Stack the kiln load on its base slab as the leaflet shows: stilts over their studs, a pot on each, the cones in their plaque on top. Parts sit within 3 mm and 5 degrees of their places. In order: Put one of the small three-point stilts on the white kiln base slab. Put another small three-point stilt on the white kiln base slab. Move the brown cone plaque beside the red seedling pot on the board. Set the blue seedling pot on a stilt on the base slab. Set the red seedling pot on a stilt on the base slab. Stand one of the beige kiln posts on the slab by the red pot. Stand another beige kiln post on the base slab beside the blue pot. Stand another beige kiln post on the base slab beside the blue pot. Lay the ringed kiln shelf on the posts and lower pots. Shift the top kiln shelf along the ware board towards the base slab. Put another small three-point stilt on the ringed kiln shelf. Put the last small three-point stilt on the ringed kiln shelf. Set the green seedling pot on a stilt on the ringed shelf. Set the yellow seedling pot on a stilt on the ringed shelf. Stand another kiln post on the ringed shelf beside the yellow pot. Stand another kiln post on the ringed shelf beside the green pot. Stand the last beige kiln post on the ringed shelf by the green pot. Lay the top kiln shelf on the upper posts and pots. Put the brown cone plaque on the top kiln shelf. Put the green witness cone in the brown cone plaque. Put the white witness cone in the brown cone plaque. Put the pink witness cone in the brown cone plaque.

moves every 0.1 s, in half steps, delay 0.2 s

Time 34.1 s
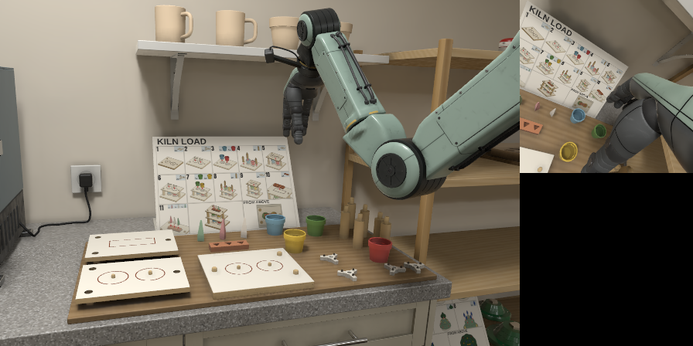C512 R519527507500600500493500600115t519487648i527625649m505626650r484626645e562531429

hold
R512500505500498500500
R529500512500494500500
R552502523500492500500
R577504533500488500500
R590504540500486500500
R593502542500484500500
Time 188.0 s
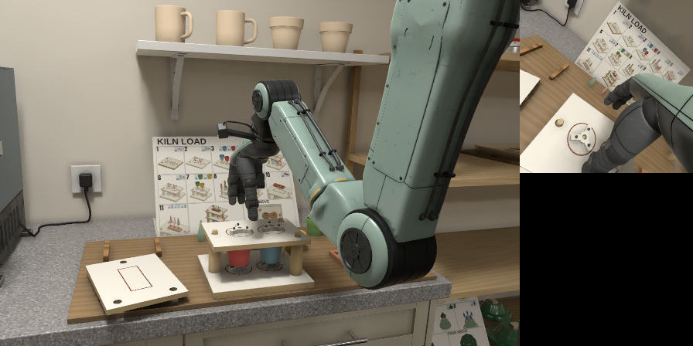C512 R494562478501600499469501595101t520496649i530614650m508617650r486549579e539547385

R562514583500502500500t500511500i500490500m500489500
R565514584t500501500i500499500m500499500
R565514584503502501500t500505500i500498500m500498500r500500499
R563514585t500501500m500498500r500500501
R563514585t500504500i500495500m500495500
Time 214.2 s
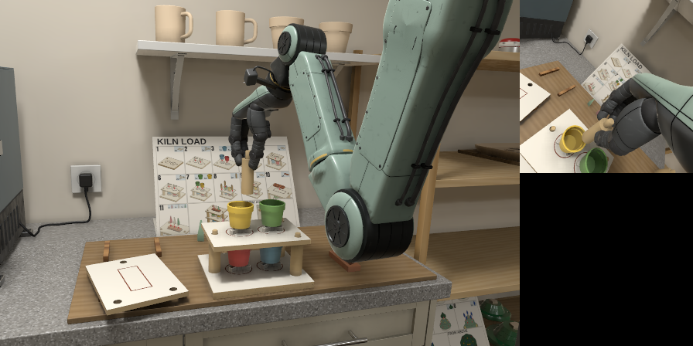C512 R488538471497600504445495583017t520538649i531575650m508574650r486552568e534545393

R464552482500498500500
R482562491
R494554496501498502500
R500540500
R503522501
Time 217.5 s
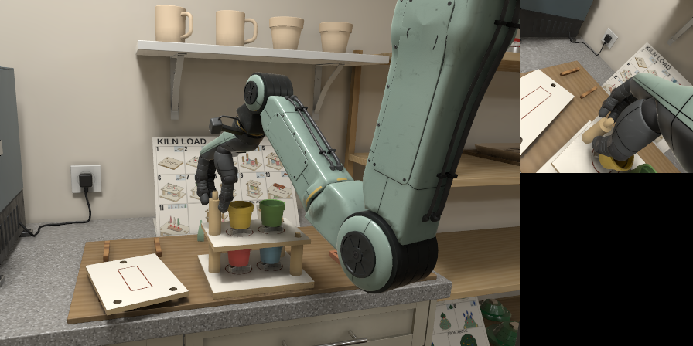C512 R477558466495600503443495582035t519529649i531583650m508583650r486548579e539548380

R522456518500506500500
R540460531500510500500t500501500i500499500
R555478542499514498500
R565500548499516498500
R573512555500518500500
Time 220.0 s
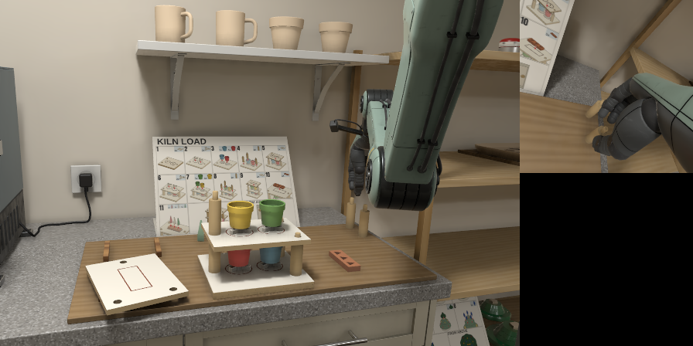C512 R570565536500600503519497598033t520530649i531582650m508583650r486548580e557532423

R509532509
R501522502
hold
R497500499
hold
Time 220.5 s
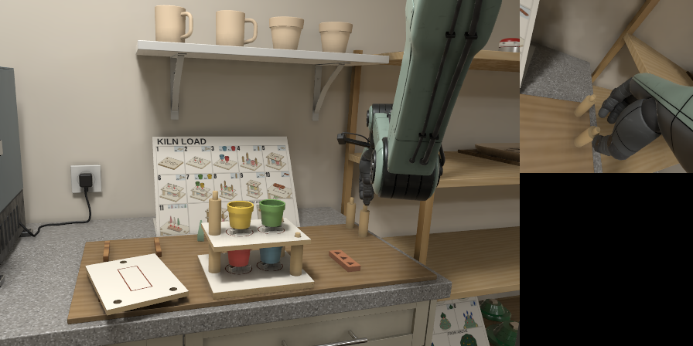C512 R575573540501600503524497597033t520530649i531582650m508583650r486548580e558531424

hold
hold
R500514500
R500528500502502499500
R500536500
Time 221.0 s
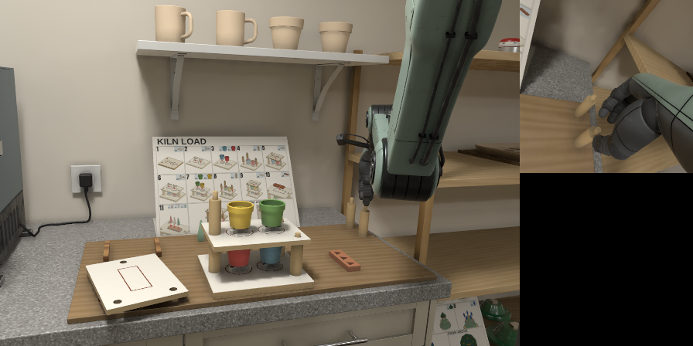C512 R575574540501600503524497597033t520530649i531582650m508583650r486548580e558531424

R498538501
R500532500
R499522498
R499510498
hold
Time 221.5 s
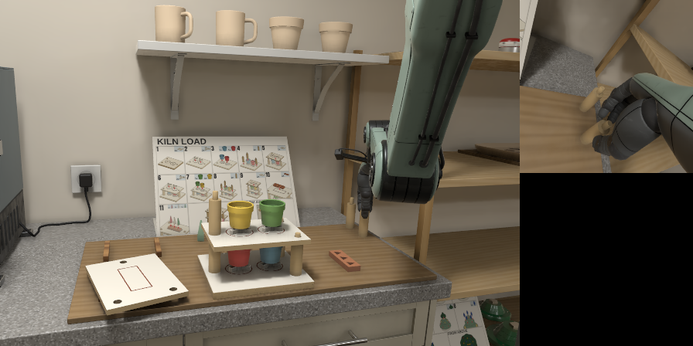C512 R575583540501600504524496597033t520530649i531582650m508583650r486548580e557532423

hold
R500500500t500502500i500497500m500498500
Rt500506500i500493500m500495500
Rm500495500
Rt500505500i500493500m500495500
Rt500505500i500493500m500495500
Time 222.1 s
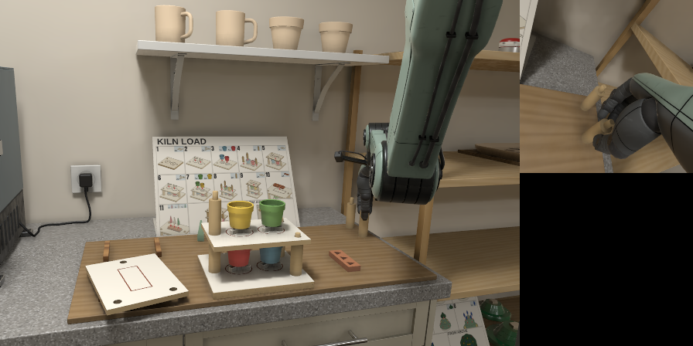C512 R575583540501600504525496597024t520535649i531576650m508579650r486548580e557532423

Rt500500499i499498500m500495500
Ri499499499m500494500
Rt500507498i499495498m500498499
Rt501513497i499493498m500498498r500500497
Rr500500496
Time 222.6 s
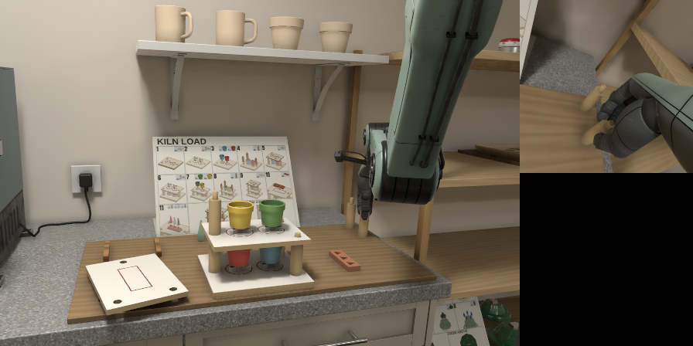C512 R575583540501600504525496597020t520534649i531573650m508573650r486548580e557532423

Rt501511498
Ri499493498m499496498r500500497
Rr500500497
Rr500500497
Rr500501497
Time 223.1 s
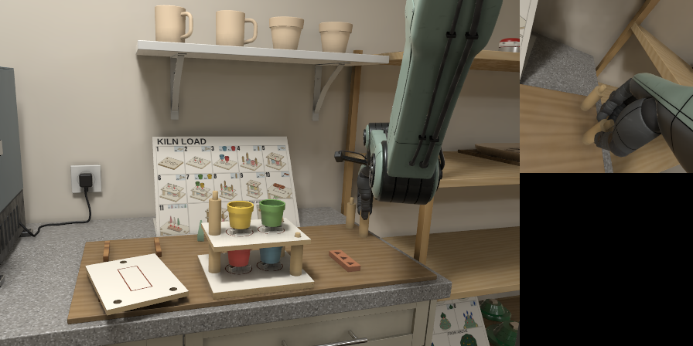C512 R575583540501600504525496597018t519537649i531573650m508574649r487549574e557532423

R499496498m500497499r500501497
R498482496
R493466490r500501497
R481458476
R470460459
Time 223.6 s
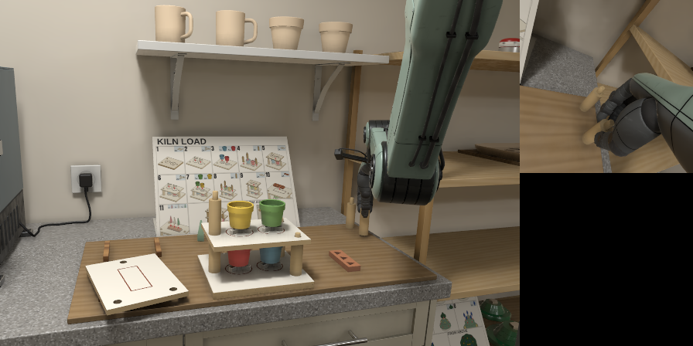C512 R574579539501600504525496597018t519537649i531573650m508574649r486550570e557532422

R458466443500502500500t502512497i499492498m500496499r500501498
R449472430t502513496m500495498
R443474423498504501500t502514496i498491497r500501499
R442474422
R441474420498502501500
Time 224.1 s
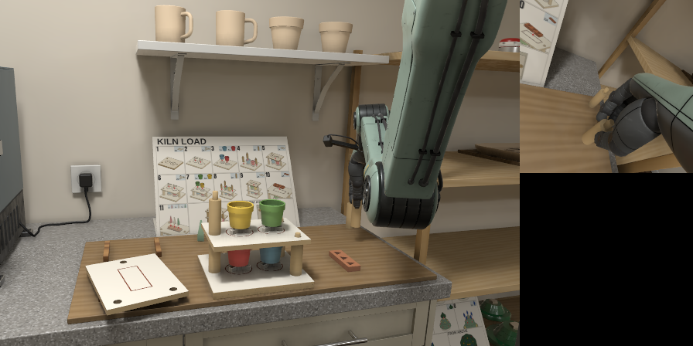C512 R562570523501600505527495596017t519537649i532572651m508574650r486551567e551540408

R441476420498502501500
R441476422498504501500
R441474422
R441474422498502501500
R442474422498502501500
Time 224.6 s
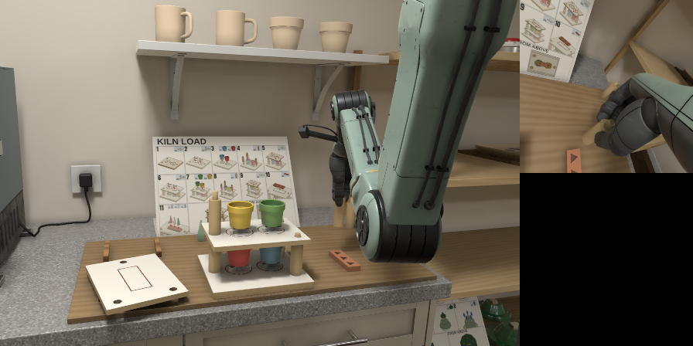C512 R546563501501600505529494595017t519537649i531572650m508574649r486552567e546546391

R442474422498502501500
R440474421498504501500
R441474422
R443474423498502501500
R450478433
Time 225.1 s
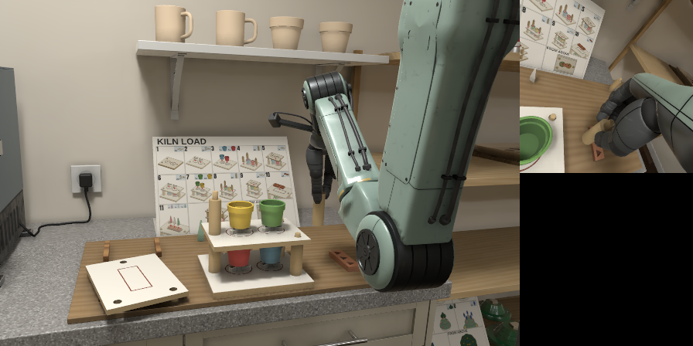C512 R530555479501600506532494595017t519537649i531572650m508574649r486552567e544549378

R459486447498502501500
R473502464
R483516480
R491514491
hold
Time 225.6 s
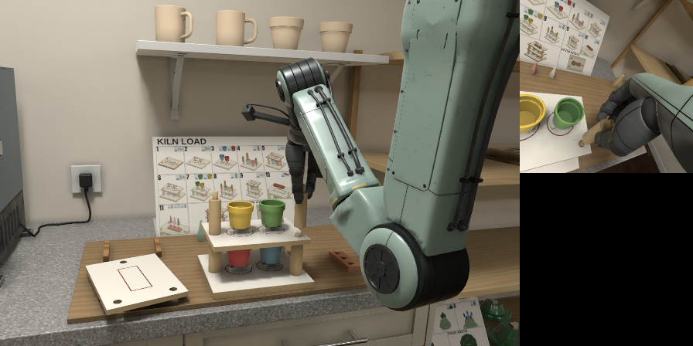C512 R520554466501600506534494594017t519537649i531572650m508574649r486552567e545549371

R500500500498500501500
hold
hold
R503504501
R503508501498500501500
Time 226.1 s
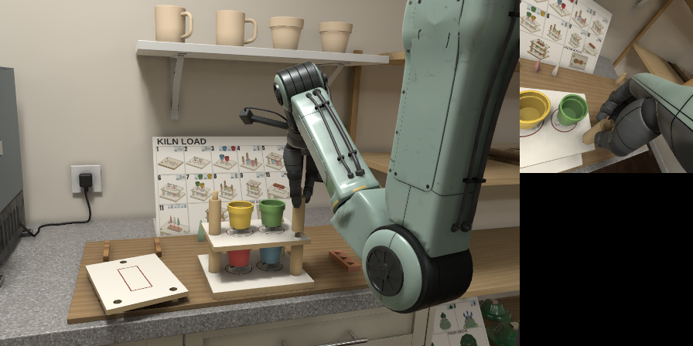C512 R520555466501600505534495594017t519537649i531572650m508574649r486552567e545549371

R502510499
R500510500
R500510500
R499510498
hold
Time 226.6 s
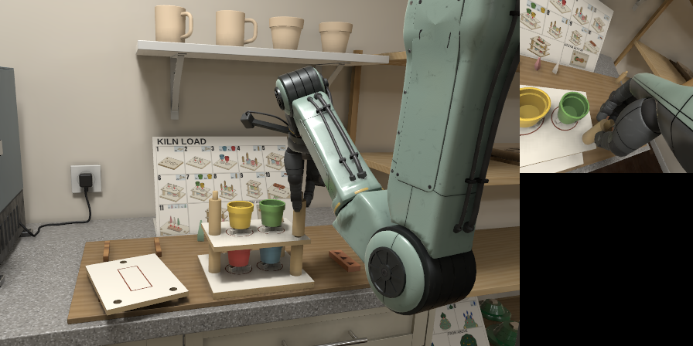C512 R520557466500600504534496594017t519537649i531572650m508574649r486552567e546549370

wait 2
Rt501510497i499494498m500496498
Rt500503499i500498499m500499499
Rt500499500i500501500m500501500
hold
Ri500501500m500501500
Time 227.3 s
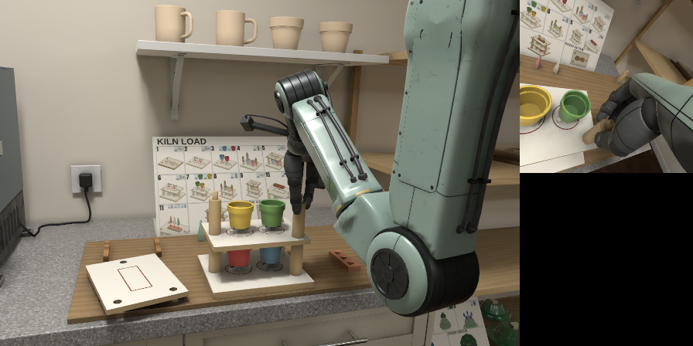C512 R520558466500600504534496594018t519536649i532573650m508574649r486552567e546550369

Rt500499500i500501500m500501500
Rt500497500i500503500m500503500
Rt500493500i499509500m500508500r500499504
Rr500499506
Rt501497500m500504500r500499506
Rr500499507
Ri500500499r500499506
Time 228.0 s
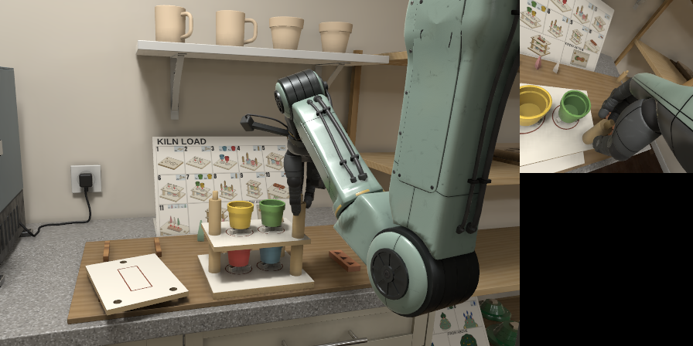C512 R520558466500600504534496594035t519529649i531583650m508583649r486550573e546550369

Rr500498505
hold
hold
R501480502
R504458507
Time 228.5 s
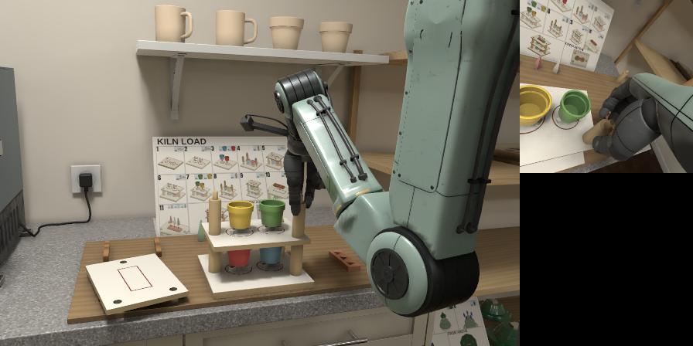C512 R520558466500600504534496594035t520529649i531583649m508583649r487548579e546550369

R513446525
R522444543500500500500t500501500m500499500
R532466562t500503499
R541494576t500507499i500498500m500498500r500501498
R546512582t500499500i500501500m500501500r500500501
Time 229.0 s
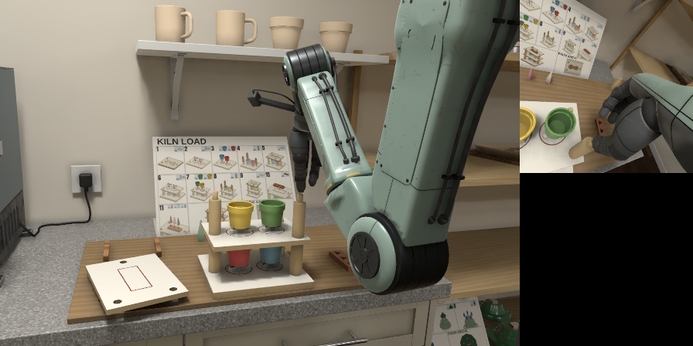C512 R525546475500600504533496594033t520530649i531583649m508582649r487548579e541548383

R548522586t500502500i500499500m500499500r500501500
R547526588t500496501m500501501r500500501
R547528588
R547528588
R547528588502502499500t500499500
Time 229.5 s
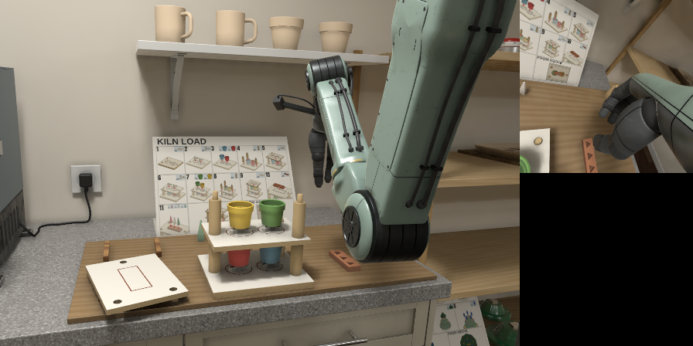C512 R538552499500600503533497594032t520531649i531582649m508583650r487549579e543545397

R547526588
R547526588
R547528588
R547528588
R547526588502500499500
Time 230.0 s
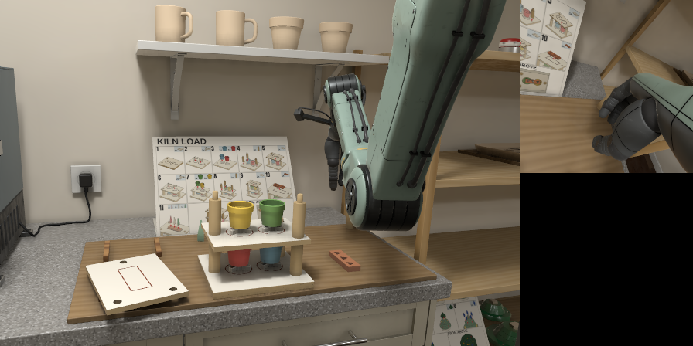C512 R551559523500600503534497594033t520530649i531582649m508583650r487549579e547538413

R546526587
R545526585504500498500
R542526579
R536524571
R532522562
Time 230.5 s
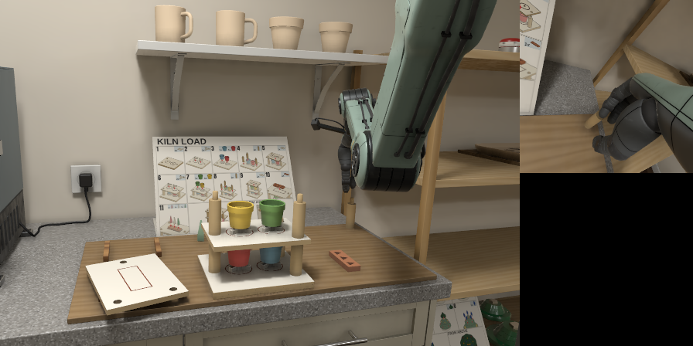C512 R564566547501600502534498594033t520530649i531582649m508583650r487549579e552525432

R523526545
R513530525
R505522509
hold
hold
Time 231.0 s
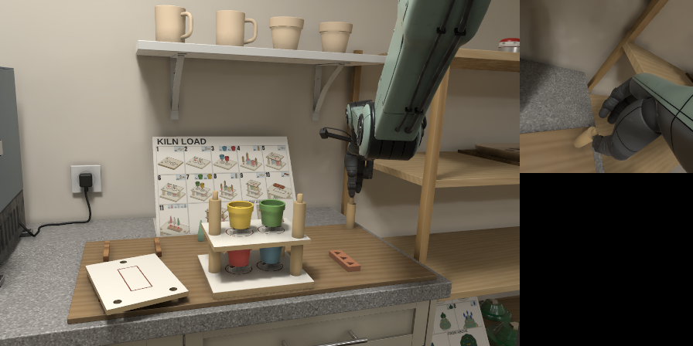C512 R570573558501600503534497594033t520530649i531582649m508583650r487549579e555517441

hold
hold
hold
R499516498499500498500
R499530498
R498538501
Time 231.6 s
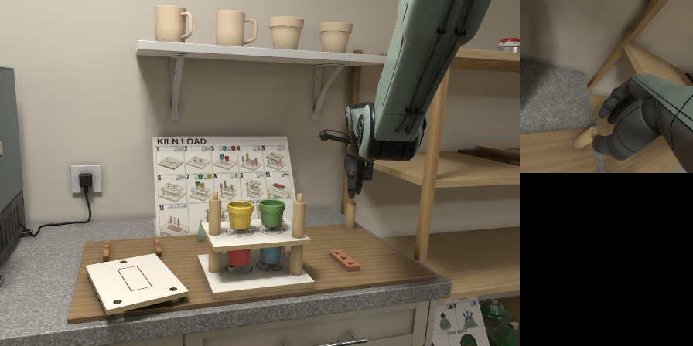C512 R570573558501600504534496594033t520530649i531582649m508583650r487549579e555517440

R498538501
R500530500
R502520499
R502510499
hold
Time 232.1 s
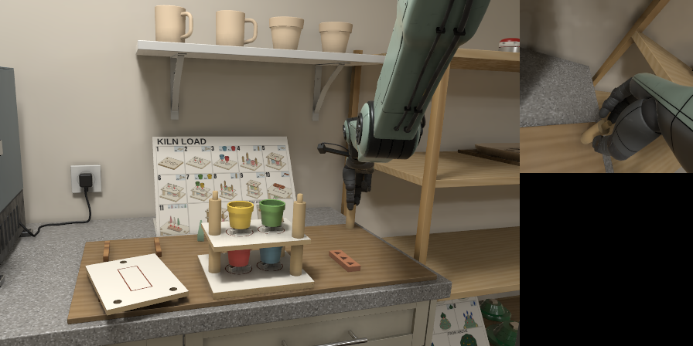C512 R570583558502600503534497594033t520530649i531582649m508583650r487549579e555516441

hold
Rt500502500m500497500
Rt500505500i500497501m500494500
Rt500505500
Rt500505500i500496500m500494499
Rt500504500i500494500m500494500
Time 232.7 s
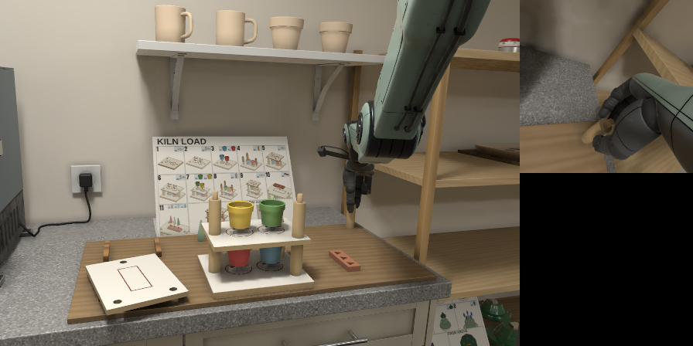C512 R570584558502600503534496594028t520533649i531580650m508579650r487549579e555516441

Rt500504500i500494500m500494500
Rt500499500i500494500m501500500
Rt500504499i500498499m500498499
Rt501509498i499497499m500497498r500500498
Rt501512497m500495498r500500496
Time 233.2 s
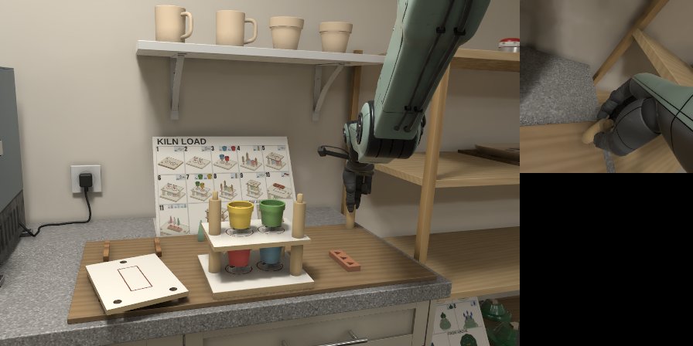C512 R570583558502600503534496594020t520535649i531574651m508574650r487549579e555516441

Rt501510497i499497498
Rt501510497i499495498m500495498r500500497
Ri499494498r500500497
Rm499494498r500500497
Rr500501497
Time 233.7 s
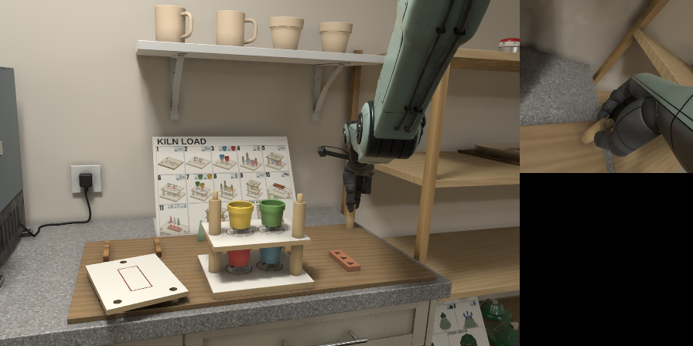C512 R570584558502600503534496594018t520537648i531575650m508573650r487549575e555516441

R499496498t501511498r500501497
R496480496m500495498r500501497
R490462489500496500500r500501497
R478456473500490500500t501512497i499494499r500501497
R464460455498484501500t500513496i499493498m500494498r500501498
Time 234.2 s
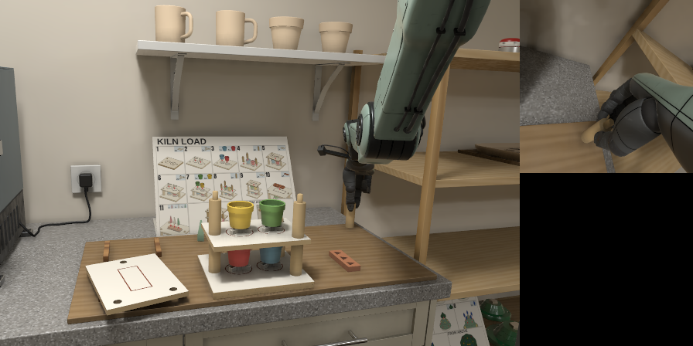C512 R569581557502600504533496594018t520537649i530575650m508572650r487550570e554518439

R452468441498480501500r500501499
R443472432498476501500
R436474427498472501500t501513496
R434472423498472501500
R433472420498472501500
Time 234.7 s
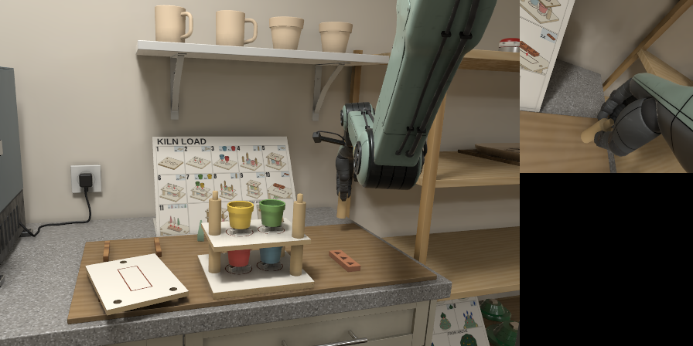C512 R557571543501600504516496599017t520537649i531575650m508573650r486551568e551531424

R433472420498470501500
R433472420498470501500
R433472420498470501500
R433472422496470500500
R431472421496470500500
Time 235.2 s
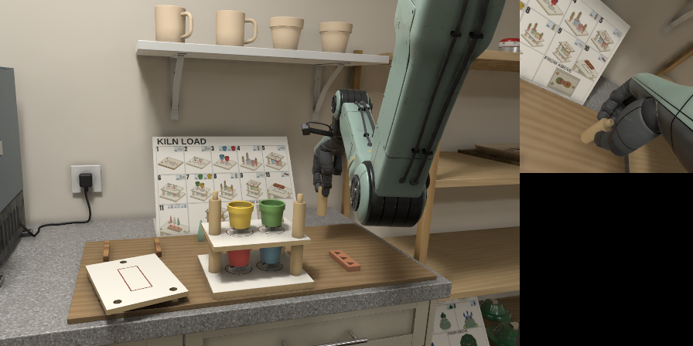C512 R539562521501600505488495599017t520537649i531575650m508573650r486551568e547541408

R433472420498470501500
R433472422498470501500
R440474430496474502500
R447480439496478502500
R463496458498484501500
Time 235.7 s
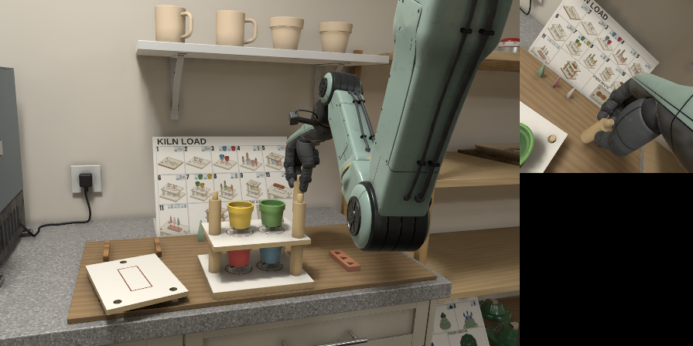C512 R520554499500600505462496592017t520537649i531575650m508573650r486551568e544544397

R478514475498490501500
R489516488
R496508496498498501500
hold
hold
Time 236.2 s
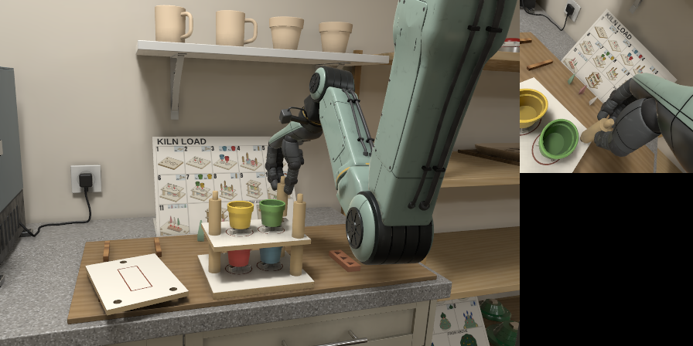C512 R513555491499600504452496588017t520537649i531575650m508573650r486551568e543546393

R500504500
R500508500
R502508499
R502508499502500499500
R500510500
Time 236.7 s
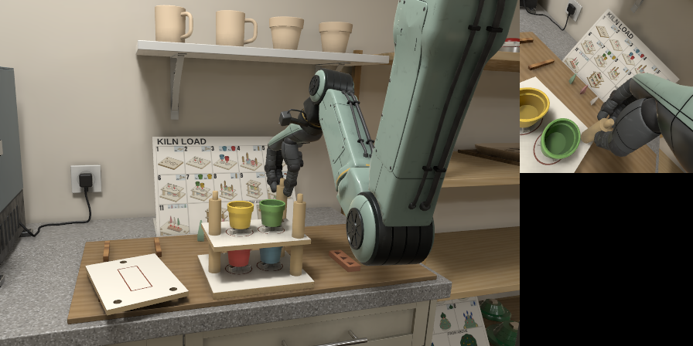C512 R513556491499600504452496588017t520537649i531575650m508573650r486551568e544546393

R500508500
R500504500
hold
hold
hold
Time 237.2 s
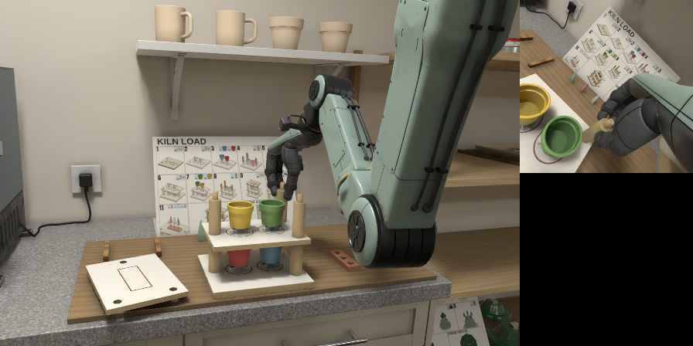C512 R513558491500600504452496588017t520537649i531575650m508573650r486551568e544546391

Rt501507498i500497499m500497498
Rt501500500i500499500m500499500
R500500500t500499500i500501500m500501500
hold
Rt499500500i500501500m500501500
Rt500499500i500501500m500502500
Rt500495500i500505500m500506500r500500501
